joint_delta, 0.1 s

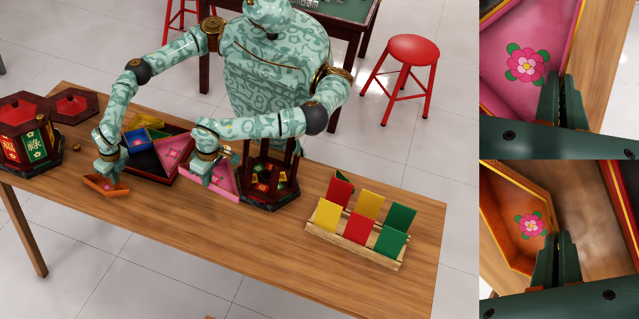R joints 95 26 -87 53 115 -102 -30, 663 -249 30, 0 0 -100, -100 2 0, 3. L joints 124 14 -110 73 144 -100 -5, 591 77 179, 0 0 -100, 100 2 0, 4. Torso joints 218. Base. Camera 1392 645 1335, -59 -34 -73, -55 84 5

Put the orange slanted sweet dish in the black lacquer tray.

R503500501500503496501497 L500500500498502498499496 B500500500
